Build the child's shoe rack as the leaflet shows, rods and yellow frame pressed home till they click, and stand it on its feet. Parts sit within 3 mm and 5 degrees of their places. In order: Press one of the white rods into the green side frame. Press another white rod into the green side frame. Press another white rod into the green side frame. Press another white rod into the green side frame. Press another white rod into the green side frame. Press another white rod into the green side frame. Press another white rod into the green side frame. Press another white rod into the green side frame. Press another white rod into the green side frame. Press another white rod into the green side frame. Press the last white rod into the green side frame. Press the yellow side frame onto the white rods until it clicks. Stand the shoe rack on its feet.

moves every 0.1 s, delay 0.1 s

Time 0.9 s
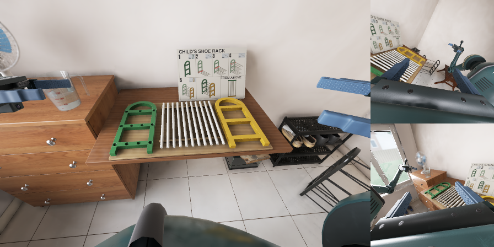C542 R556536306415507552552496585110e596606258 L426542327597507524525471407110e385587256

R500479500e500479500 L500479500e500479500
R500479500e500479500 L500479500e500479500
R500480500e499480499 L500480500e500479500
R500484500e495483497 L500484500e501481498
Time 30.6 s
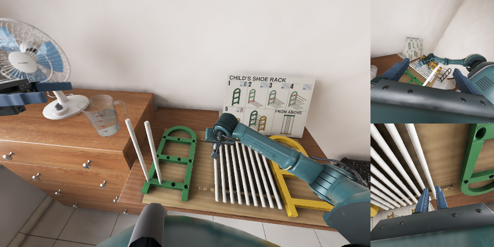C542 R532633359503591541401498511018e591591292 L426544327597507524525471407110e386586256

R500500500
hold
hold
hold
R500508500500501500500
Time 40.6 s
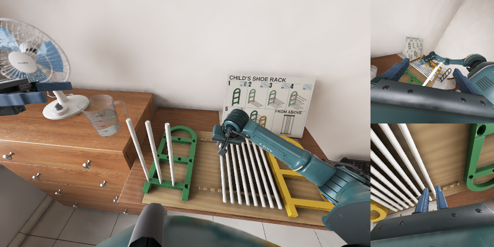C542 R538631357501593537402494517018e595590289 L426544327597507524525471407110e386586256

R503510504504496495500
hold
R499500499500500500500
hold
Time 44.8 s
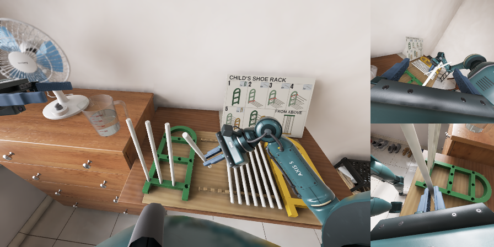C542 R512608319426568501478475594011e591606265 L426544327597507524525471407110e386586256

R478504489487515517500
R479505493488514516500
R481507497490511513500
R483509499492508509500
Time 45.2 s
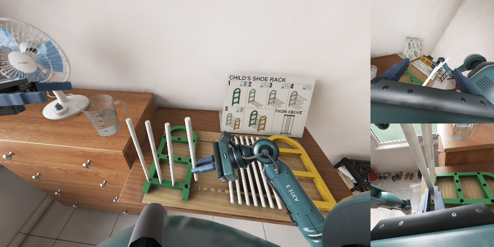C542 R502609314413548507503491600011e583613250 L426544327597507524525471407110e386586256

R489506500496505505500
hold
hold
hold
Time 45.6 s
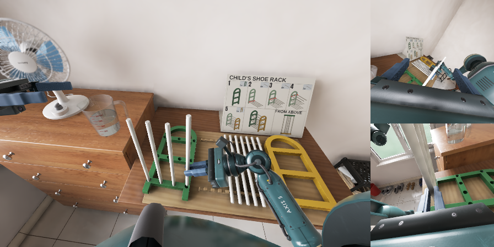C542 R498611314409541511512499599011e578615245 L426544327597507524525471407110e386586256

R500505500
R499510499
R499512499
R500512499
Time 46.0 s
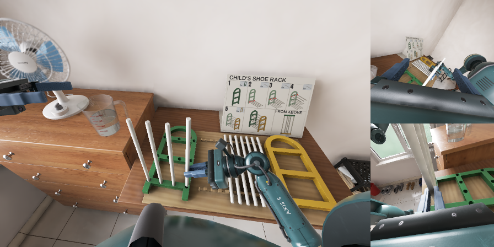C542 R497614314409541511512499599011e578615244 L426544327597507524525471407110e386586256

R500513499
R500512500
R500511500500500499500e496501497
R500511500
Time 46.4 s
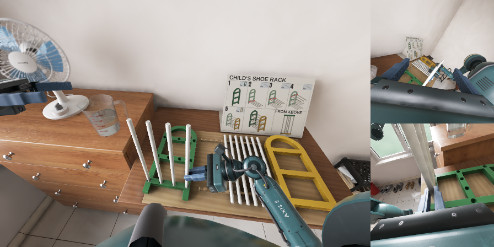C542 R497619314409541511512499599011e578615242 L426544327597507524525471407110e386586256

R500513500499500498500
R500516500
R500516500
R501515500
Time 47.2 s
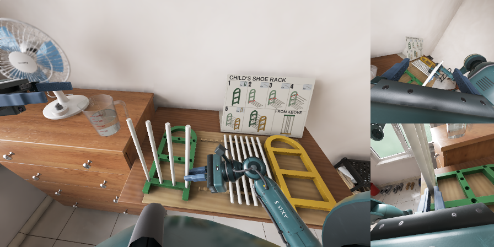C542 R497619314409540511512499599011e578615241 L426544327597507524525471407110e386586256

R499494500
hold
hold
hold
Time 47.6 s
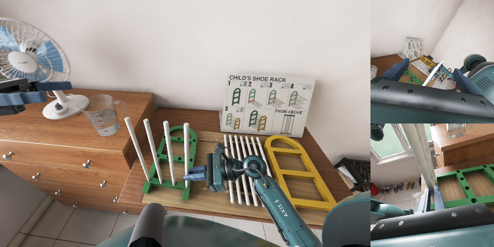C542 R497618314409541511512500599011e578615242 L426544327597507524525471407110e386586256

R500502500
R500505500501500501516
hold
R500502500
hold
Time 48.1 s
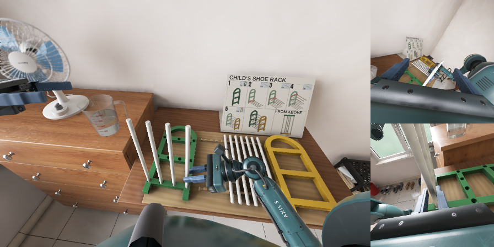C542 R497619314409540511512499599025e578615242 L426544327597507524525471407110e386586256

R502501500500499500500
R508499499502497497500
R515498500506494493500
R520498502510490488500
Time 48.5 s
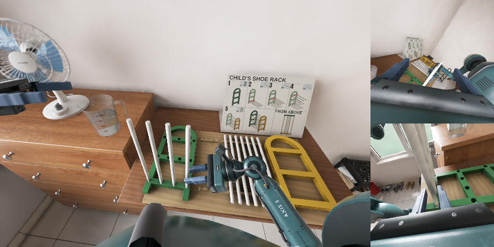C542 R498619314409541510510498599027e579614242 L426544327597507524525471407110e386586256

R521499505512486485500e519491527
R522500508512485484500e518490531
R523500511513485483500e517488532
R524500514513485483500
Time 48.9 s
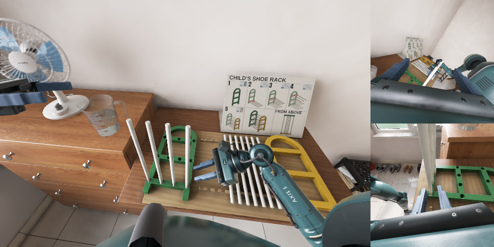C542 R507618315418558502490482598027e587611252 L426544327597507524525471407110e386586256

R524501517513485483491
R525502520513485483500
R525502523514485483500
R525503525513485484500
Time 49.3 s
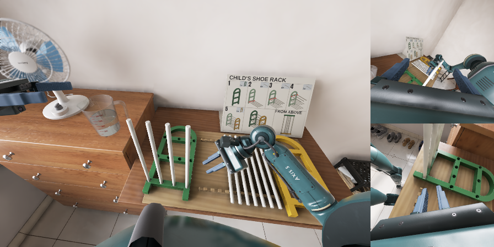C542 R517619322435576500463469588018e594604266 L426544327597507524525471407110e386586256

R525504526513485484500e506485524
R524504526513485484500e504486522
R524505528514485483500e503486520
R522506528513486483500
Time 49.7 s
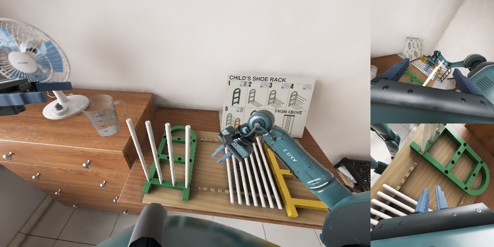C542 R528621333455589504437466570018e597597276 L426544327597507524525471407110e386586256

R521507527513486483500
R519508526513486483500
R518508525514485483500
R517509524514485483500
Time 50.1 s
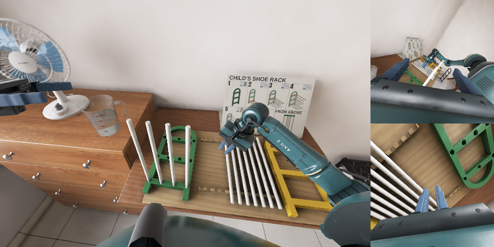C542 R538625346479596517415474545018e598591284 L426544327597507524525471407110e386587256

R515510521513486484500
R513512519513486484500e501498502
R510513517513486484500
R507515512511488486500
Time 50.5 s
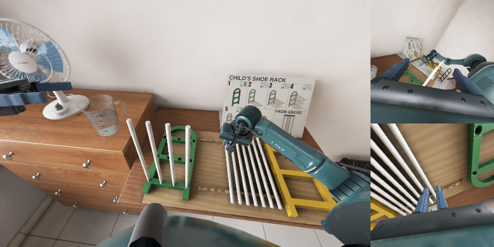C542 R543628354495595531404487524018e599589286 L426544327597507524525471407110e386587256

R505514508508491490500
R503509503504495495500
hold
R500501500
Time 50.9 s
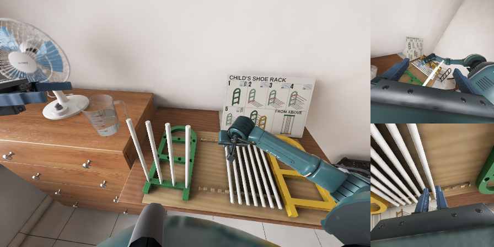C542 R546634358504591542400500510018e599589285 L426544327597507524525471407110e386586256

hold
R499502500
R500508500
R500515500
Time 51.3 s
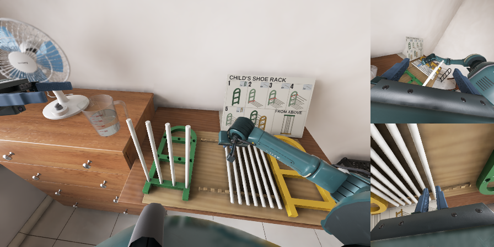C542 R545634358504591542401500510018e599590285 L426544327597507524525471407110e386586256

R500517499
R500516500
R500512500
R500508500
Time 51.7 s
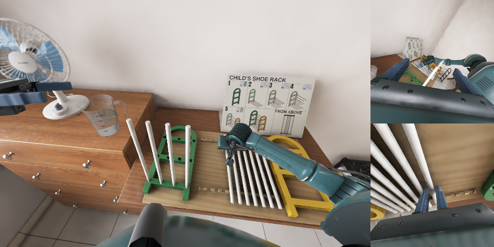C542 R545641358504591542401500510018e599591284 L426544327597507524525471407110e386586256

hold
hold
R500500500
R500500500500501500483
hold
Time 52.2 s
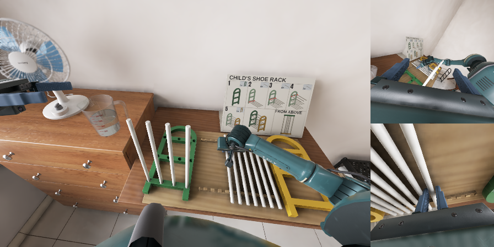C542 R545643358504591542401500510018e598592284 L426544327597507524525471407110e386586256

hold
hold
hold
hold
R500491500e500500499
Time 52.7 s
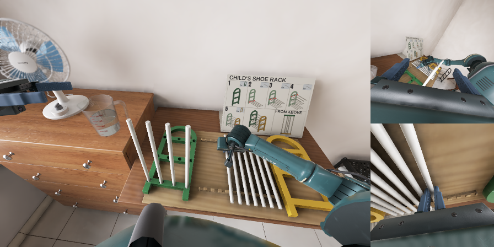C542 R545643358504591542401500511011e598592284 L426544327597507524525471407110e386586256

R500483500
R499485500497503503500
R498490500494506507500
R497492500491510512500
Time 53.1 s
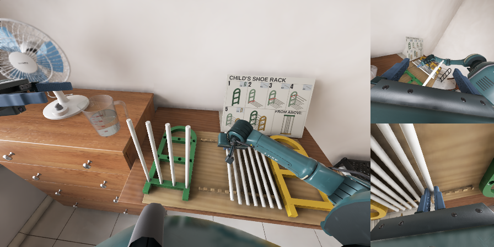C542 R545638358503592539401497514011e598591284 L426544327597507524525471407110e386587256

R496490500488513515500
R494486500487515517500
R492483500487515517500
R489481499487515517500
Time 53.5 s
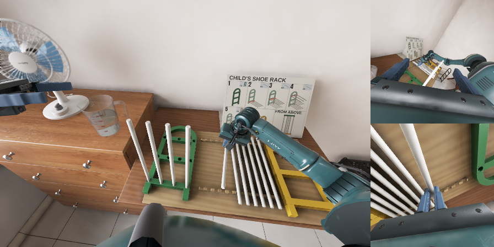C542 R543633358488596524408480534011e597591286 L426544327597507524525471407110e386587256

R486480499487514517500
R481478499487514517500e486504509
R477476498486514516500e484506509
R470475497486515516500e482506509
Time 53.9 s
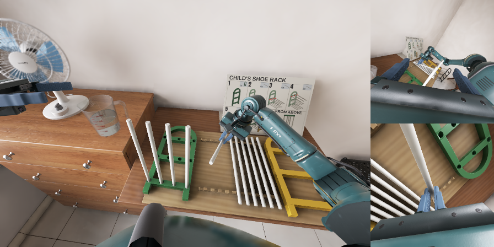C542 R537624358468594510425468557011e593591290 L426544327597507524525471407110e386586256

R465476496487515516500e481506508
R458478494487515517500e478509505
R453480492487515517500e475511503
R449483491487515517500e472513500
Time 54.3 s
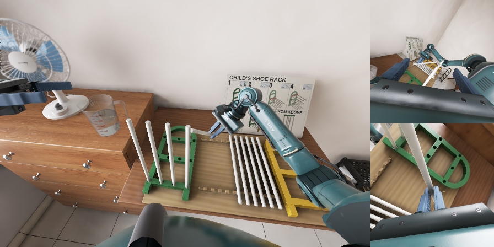C542 R521613355447585501448466578011e585594293 L426544327597507524525471407110e386586256

R446486491487515516500e470515498
R444491491487514516500e469517494
R444494491487515517500e468518490
R446498491487515517500e469519485
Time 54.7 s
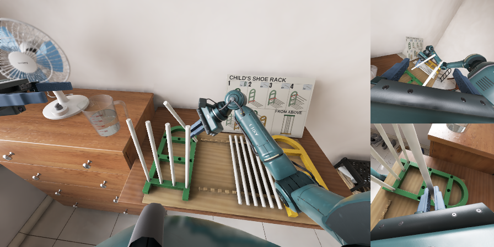C542 R498608352429570499473474593011e572600293 L426544327597507524525471407110e386587256

R450501492487515517500e469519482
R455505494487515516500e471518478
R460506495487515516500e473516476
R466507496490512513500e476512479
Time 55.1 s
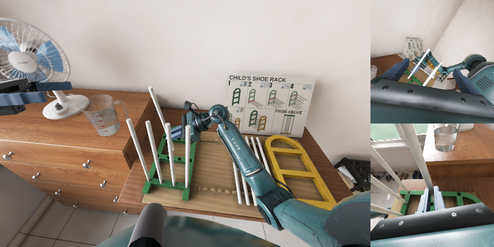C542 R476609348413548506502492600011e556609283 L426544327597507524525471407110e386586256

R473508497493508509500
R484506499496505505500
R494502500
hold
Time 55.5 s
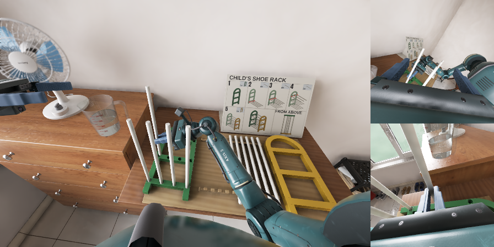C542 R468611348409541510511500599011e551611279 L426544327597507524525471407110e386586256

hold
R495502501
R490505502
R491507502
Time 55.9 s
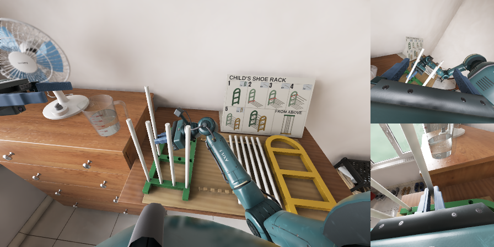C542 R467612348409541510511499599011e550611279 L426544327597507524525471407110e386586256

R497508501
R500509500
R501510500
R500511500
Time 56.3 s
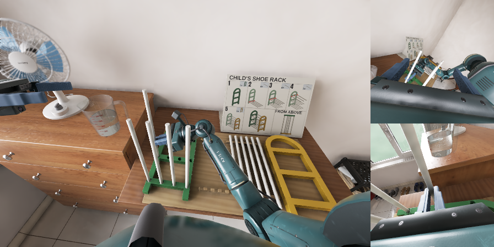C542 R465615349409541510511499599011e549611279 L426544327597507524525471407110e386586256

R500513500
R500513499
R500514499500500499500
R501516500499500497500
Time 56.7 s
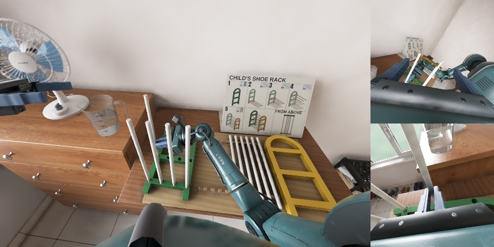C542 R465619349409540511511499599011e549612278 L426544327597507524525471407110e386587256

R501520500
R501521499
R501519499
R501513499e497502497
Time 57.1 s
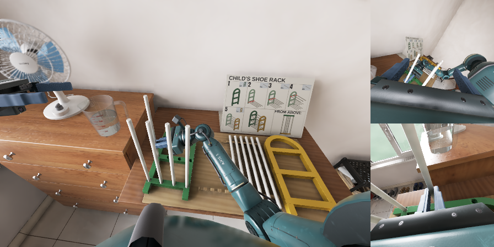C542 R465619349409540511511498599011e549612279 L426544327597507524525472407110e385587256

R501506500499500498500
R500500500499500499500
R500494500499500500500
R500493500
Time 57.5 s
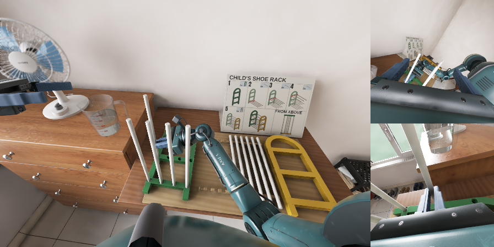C542 R465619349409540511511499599011e549612277 L426544327597507524525471407110e386586256

hold
hold
hold
R500503500
R500506500500500500516
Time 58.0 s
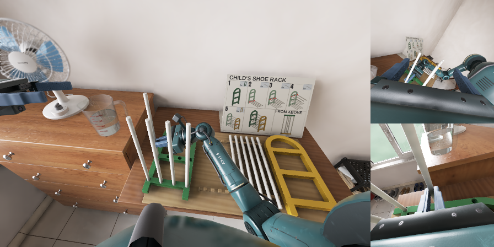C542 R465617349409539510511499599011e549612277 L426544327597507524525471407110e386586256

hold
R500501500
hold
R502501499500499499500
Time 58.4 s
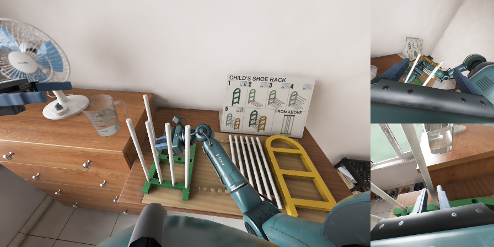C542 R465619349409539511511499599027e549612277 L426544327597507524525471407110e386586256

R510500498502497496500
R519499497506494493500
R526499497509490488500
R529499497512486485500
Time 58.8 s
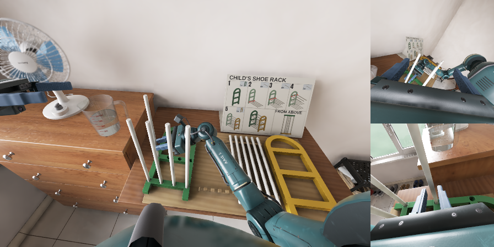C542 R469619348410544508507495600027e552612278 L426544327597507524525471407110e386586256

R531500498513485484500e521490517
R533500498513485483500e521489515
R536500499513485483500e523488514
R539501500513485483491
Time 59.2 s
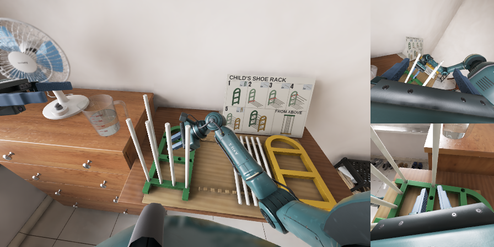C542 R482619347422563501483478596027e562607285 L426544327597507524525471407110e386586256

R541501501513485484500
R543501502513485484500
R545501504513485483500e526486507
R546502505513485483500
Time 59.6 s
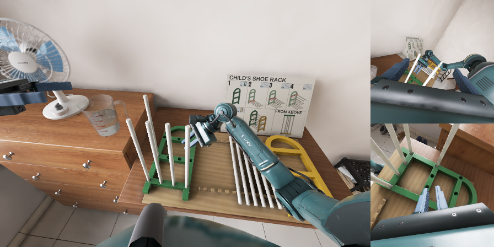C542 R499620347440580500457467584018e574602290 L426544327597507524525471407110e386586256

R547503506513485483500
R546504506513485483500
R545505507513486484500e526487498
R543506508513486484500e524488495
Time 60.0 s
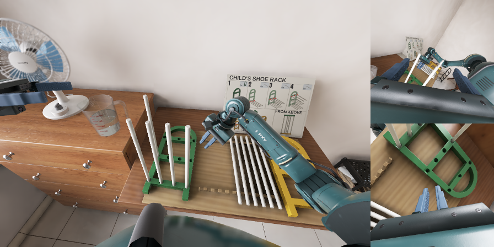C542 R519621349461592506432467565018e585595291 L426544327597507524525471407110e386586256

R542507508513485483500e523488494
R540507509514485483500
R536509509513485483500
R533511508513486483500
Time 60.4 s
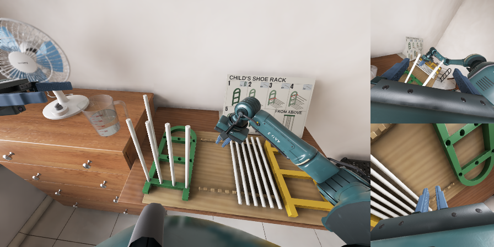C542 R537624353481596519413475542018e596590289 L426544327597507524525471407110e386586256

R529512508513486483500
R525514507513486484500
R518517506511488487500
R512518504508491490500
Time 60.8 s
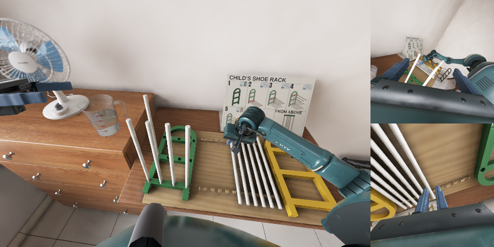C542 R549629356499594535402492519018e603586285 L426544327597507524525471407110e386586256

R506512502
R502505501501499498500
hold
hold
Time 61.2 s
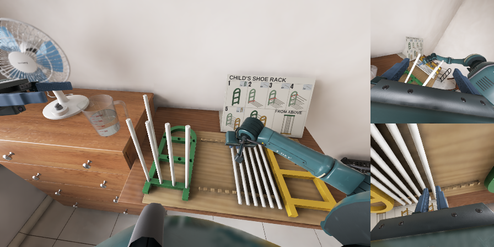C542 R552634357504591542401500510018e605586283 L426544327597507524525471407110e386586256

R499507500
R499515500e496508496
R500519499
R500517500
